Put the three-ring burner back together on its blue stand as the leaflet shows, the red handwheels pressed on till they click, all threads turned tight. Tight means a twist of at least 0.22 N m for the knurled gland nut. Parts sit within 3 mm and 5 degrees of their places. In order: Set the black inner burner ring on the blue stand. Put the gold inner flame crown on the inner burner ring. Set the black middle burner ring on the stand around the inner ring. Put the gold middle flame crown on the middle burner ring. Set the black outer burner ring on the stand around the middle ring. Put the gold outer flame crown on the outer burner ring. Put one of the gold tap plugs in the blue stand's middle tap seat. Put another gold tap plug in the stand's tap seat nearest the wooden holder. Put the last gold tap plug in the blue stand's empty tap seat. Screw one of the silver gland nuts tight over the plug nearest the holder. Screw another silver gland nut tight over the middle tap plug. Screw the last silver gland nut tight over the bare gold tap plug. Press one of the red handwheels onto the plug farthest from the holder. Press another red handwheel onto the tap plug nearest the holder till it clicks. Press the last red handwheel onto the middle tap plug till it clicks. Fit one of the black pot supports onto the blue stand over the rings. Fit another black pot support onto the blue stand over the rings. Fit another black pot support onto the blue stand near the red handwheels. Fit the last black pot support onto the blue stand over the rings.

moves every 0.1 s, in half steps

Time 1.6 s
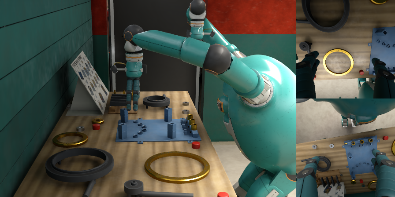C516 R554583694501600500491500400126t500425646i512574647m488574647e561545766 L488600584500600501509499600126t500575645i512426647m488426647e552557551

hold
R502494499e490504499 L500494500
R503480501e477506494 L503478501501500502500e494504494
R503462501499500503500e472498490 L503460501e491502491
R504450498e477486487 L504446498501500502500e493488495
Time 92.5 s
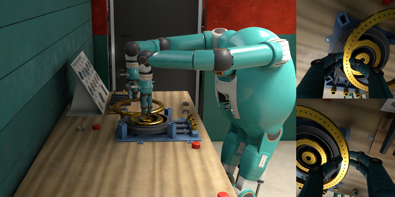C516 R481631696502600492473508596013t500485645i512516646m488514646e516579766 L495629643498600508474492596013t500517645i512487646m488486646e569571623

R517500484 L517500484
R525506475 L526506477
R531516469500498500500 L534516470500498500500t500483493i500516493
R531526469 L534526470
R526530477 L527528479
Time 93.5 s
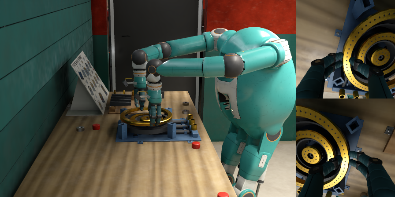C516 R490639688502600493472508596013t500485645i512515646m488514646e518584761 L504637635497600507473492596013t500517645i512487646m488486646e577575612

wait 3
R500498500
L501498502
R501502502 L502502504
R504504503499500503500 L504504503499500503500
R505506502 L504506503
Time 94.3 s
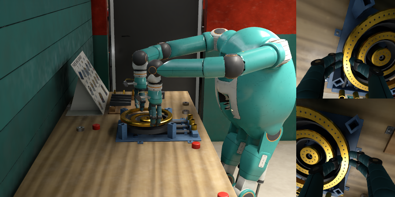C516 R490640688501600492472508596013t500485645i512515646m488514646e517585762 L504638635497600507473492596013t500517645i512487646m488486646e578575612

R503506501 L504506503
R503508501 L502508504
R503508501 L501508502
R502506499 L500506500
L500502500501500502500
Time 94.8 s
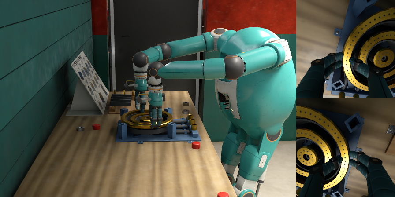C516 R490642688501600492472508596013t500485645i512515646m488514646e518586762 L505641636496600507473492596013t500517645i512487646m488486646e578576612

R500500500 L501500502
hold
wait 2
R502500499t500509497i500492497m500492498 L500500500t500491497i500509497m500507498
Rt500501500i500499500m500499500 Lt500499500i500501500m500501500
Rt500499500i500501500m500501500 Lt500501500i500498500m500499500
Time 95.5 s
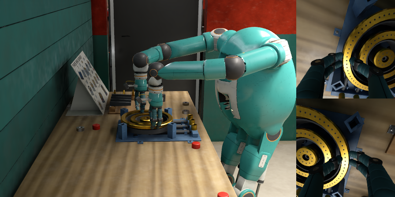C516 R490643688501600492472508596015t500484646i512516646m488515646e518586762 L505641636496600507473492596015t500518646i512487647m488485647e578576611

Rt500497500i500502500m500502500 Lt500503500i500497500m500497500
Rt500496499i500503499m500503499 Lt500504499i500497499m500497499
Rt500493500i500506500m500506500 L500500500t500506500i500492500m500494500
Lt500504500m500494500
Ri500503500
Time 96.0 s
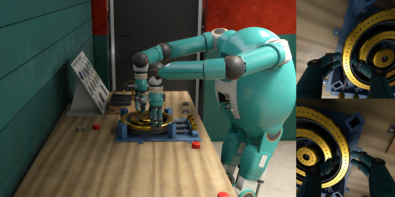C516 R491643688501600492472508596027t500477646i512522646m488520646e518586762 L505641636496600507473492596026t500523645i512480647m488480646e578576612

R498496501i500501500m500502500
R498492501 L500496500
R498482505t500503499m500499500 L500488500
R495468512501502502500t500507498i500496499m500496499 L500478500
R487462530501504502500t500503499i500499500m500499500 L500470500
